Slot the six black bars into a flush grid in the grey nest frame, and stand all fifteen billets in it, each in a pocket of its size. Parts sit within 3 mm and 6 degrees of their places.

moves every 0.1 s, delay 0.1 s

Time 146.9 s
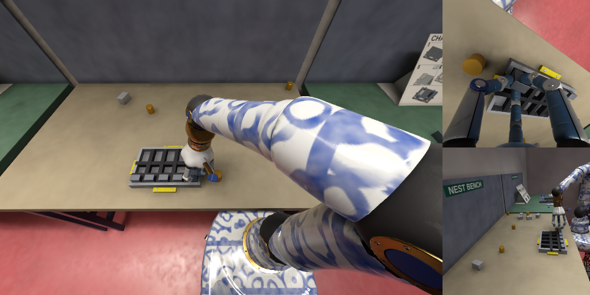C555 R475618312480597491402480503016t500486645i515507646m484508646e534525259 E500555

R502500502
R503500502t500503499
R501501501
R499502499504500497500
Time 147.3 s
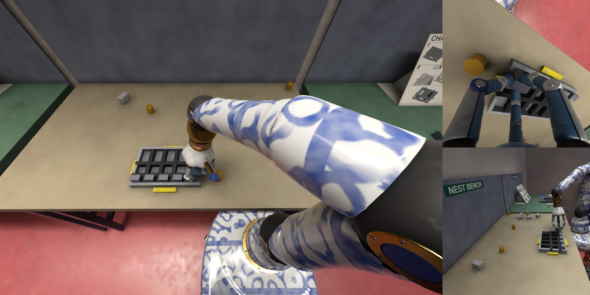C555 R475618313480598491402480503016t500486645i515508646m484508646e534525259 E500555

R497502497508500494500
R496502495511500492500m518497492
R496502495511500491500
R497501495508500493500
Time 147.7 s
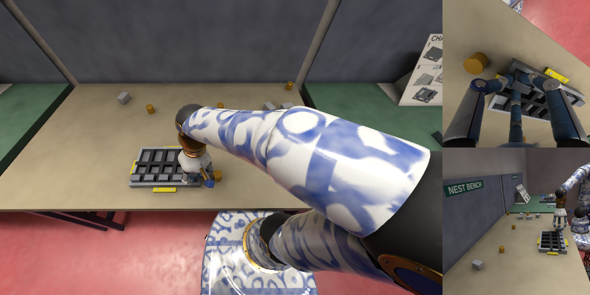C555 R474620311491599504400491501016t500486645i515508646m484508647e534525257 E500555

R498501497505500496500
hold
hold
R500499500500500500500
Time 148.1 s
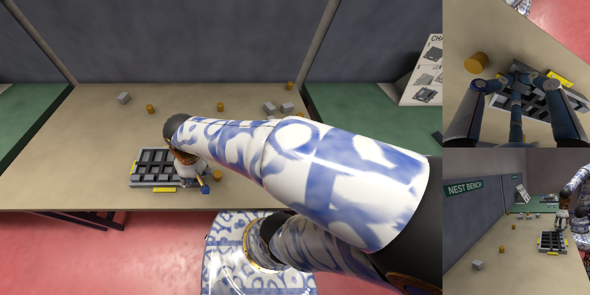C555 R474620311494599509400494501016t500486645i515508646m484508647e533525256 E500555

hold
Rt500502499
hold
R500500500
R499502499502500499500
R499504499504500498500
R499505499503500498500
R500505499i487496494m513496494
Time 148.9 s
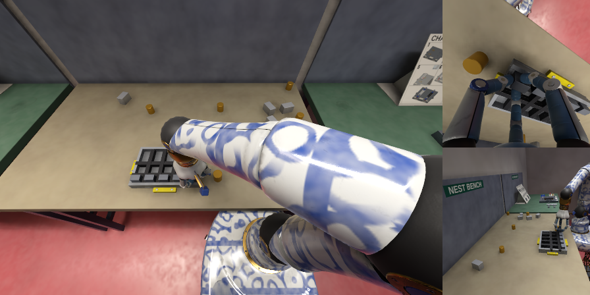C555 R473621310496599512400496501016t500486645i515508646m484508647e533525257 E500555

R500504500t500501499i495499498m505499498
Rt500499500i501500500m499500500
R500500500t500499500i501501500m499501500
Rt500498500i501501500m499501500
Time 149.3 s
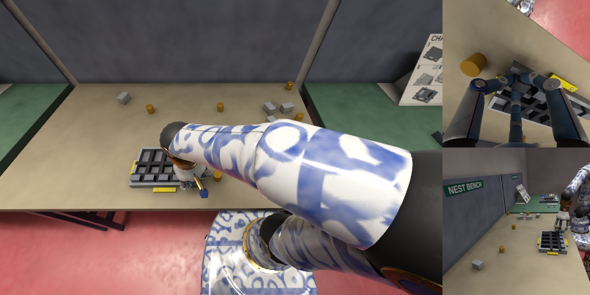C555 R473623310497599512400497501019t500485645i517508647m483509647e533525257 E500555

R500496500t500497500i501502500m499501500
R500493500i501502500
R500492499t500494501i504504500m496503500
R500492500t500494501
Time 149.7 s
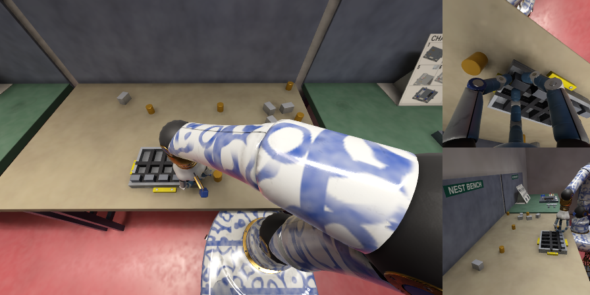C555 R473621310497599512400497501023t500482645i518509647m482510647e533525256 E500555

Rt500494501
R501498500m499501500
hold
hold
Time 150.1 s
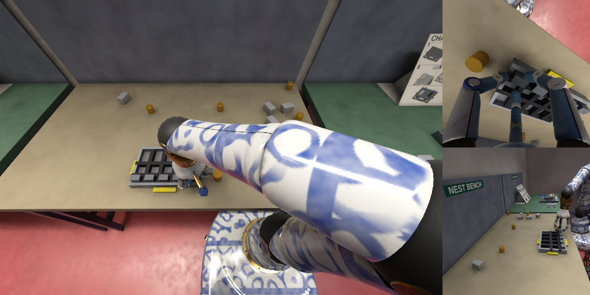C555 R473619310497599512400497501033t500476647i521512647m478512647e534525255 E500555

R500493502t500498500i502501500m498501500
R501486506t500496500i504502500m497502500
R504482520500501499500t500496500
R508484536499503499500
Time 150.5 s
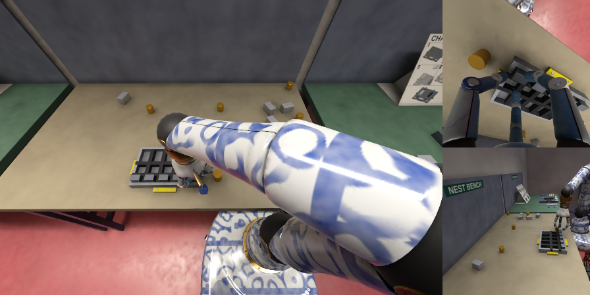C555 R474616312497599512400497501038t500473647i523513647m476513647e534525256 E500555

R511488550498504499500
R513491556498504500500
R513494559498504500500
R513496560498505500500
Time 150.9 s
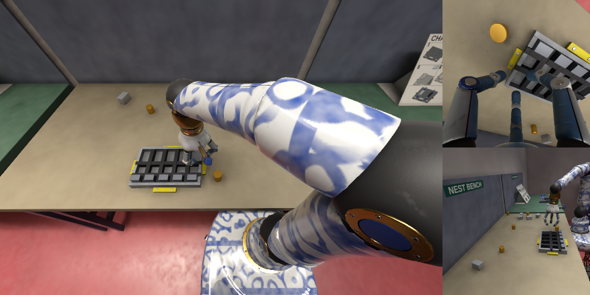C555 R479610333498600509400497506041t500471647i525514647m475514647e529525270 E500555

R513497560499505499500
R514498561499505499500
R514500560499505500500
R513502560499505500500
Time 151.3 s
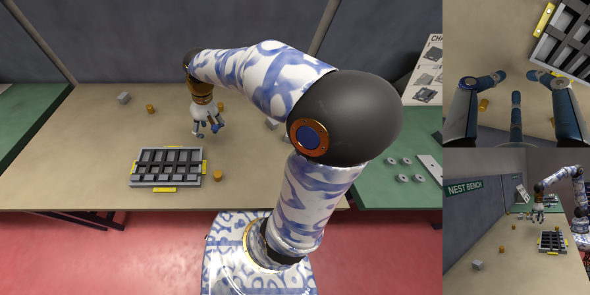C555 R485609359500600505401499513041t500471647i525514647m475514647e526529290 E500555

R513502560499505500500
R513504560499505500500
R513506560499504500500
R513507558499504500500
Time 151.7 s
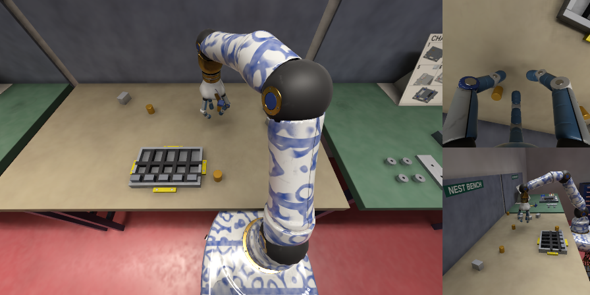C555 R490610384500600502402500520041t500471647i525514647m475514647e524540312 E500555

R511509549499504500500
R508510538500503500500
R505510526500502500500
R503510518
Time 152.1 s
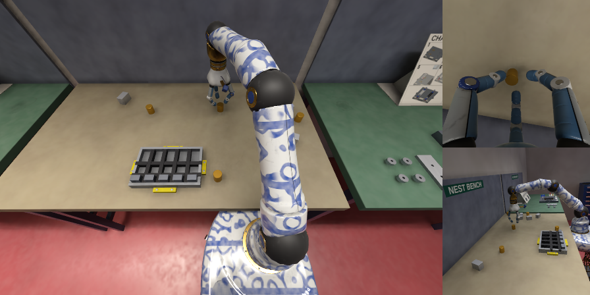C555 R495614402501600500403501525041t500471647i525514647m475514647e522554327 E500555

R502508510
R501505504
hold
hold
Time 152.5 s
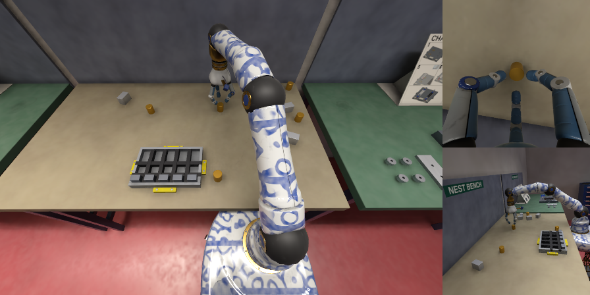C555 R495617406500600500403501525041t500471647i525514647m475514647e521557329 E500555

hold
R499501498
R499504497
R500508497501500501500
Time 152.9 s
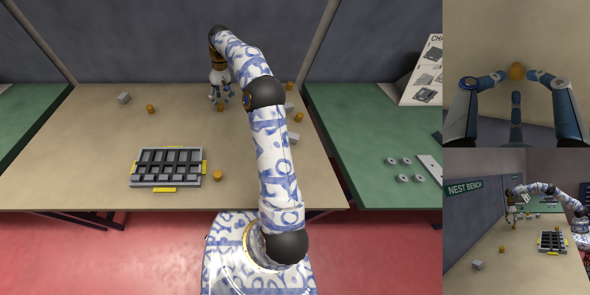C555 R495618406501600500403501525041t500471647i525514647m475514647e522556329 E500555

R501511498
R500512499
R499511500t500503500i497498500m504498500
R500509500t500505500i495497500m506497500
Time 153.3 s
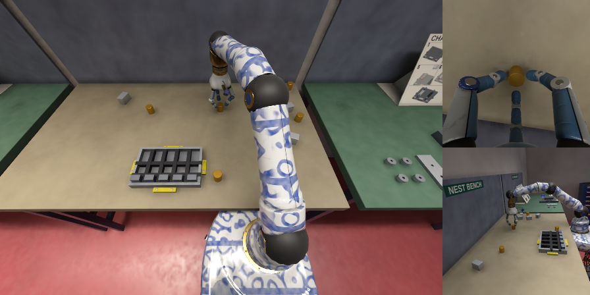C555 R495622405500600501403500525041t500471647i525514647m475514647e522555328 E500555

R501506500t500505500
Rt500505500i495497499m506497499
Rt500505500i495498499m502499499
Rt500501500i498499499m503498499
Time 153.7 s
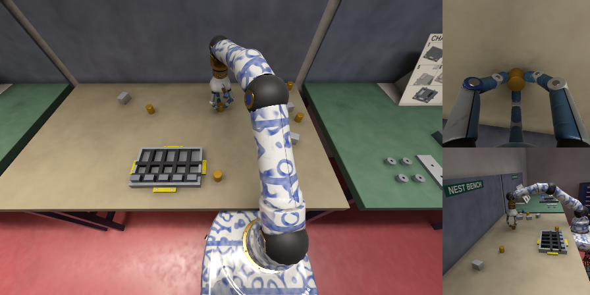C555 R495625405500600501403500526030t500477647i520511647m480511647e523556328 E500555

Rt500504498i494497497m508496496
R499500500t500507496i490494495m512493494
Rt500508496i488493495m513492494
Ri489494495
Rm512493495
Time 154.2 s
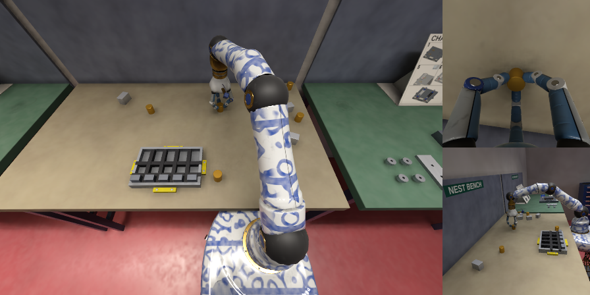C555 R495625405500600501403499525027t500478646i519510646m482510646e522556328 E500555

Ri489495495m512494495
hold
hold
R500499499
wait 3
R500491500
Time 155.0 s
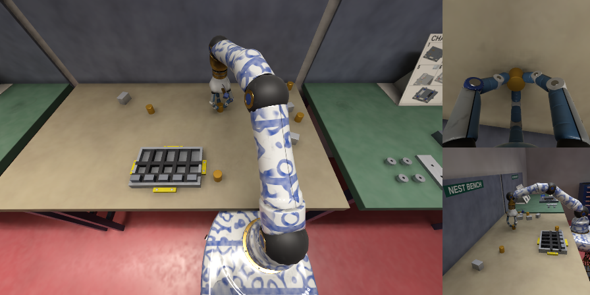C555 R495625405500600501403499525027t500478646i519510646m481510646e522555328 E500555

R499482499
R493473491
R484468481
R473473468t500509496i487494494m514493493
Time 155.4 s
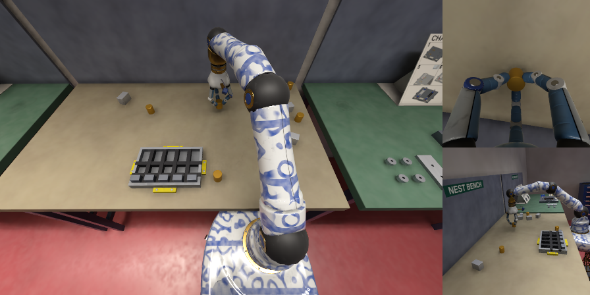C555 R493617403500600501403499525027t500478646i519510646m481510647e522554327 E500555

R464482459t500510495i486493493m515492492
R460489453t500512495i484492492m517491491
R460492453
R460494452
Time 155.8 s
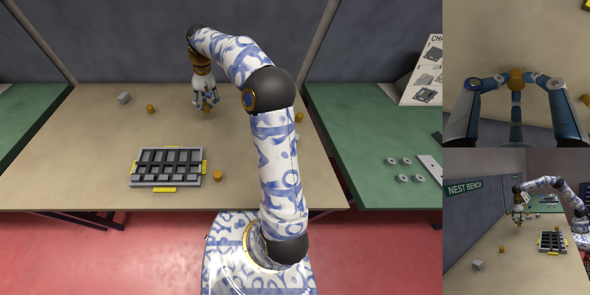C555 R476610383500600501403499526026t500479645i519510646m482510646e518542312 E500555

R459496452499500500500
R459497452
R459498453
R459498453
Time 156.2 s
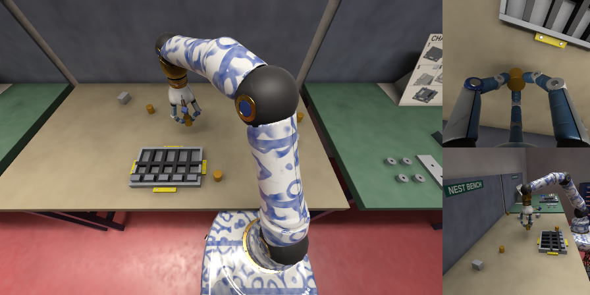C555 R459609363500600501403500526026t500479646i519510646m482510646e513537302 E500555

R460499453
R460500453
R459502452
R459504453
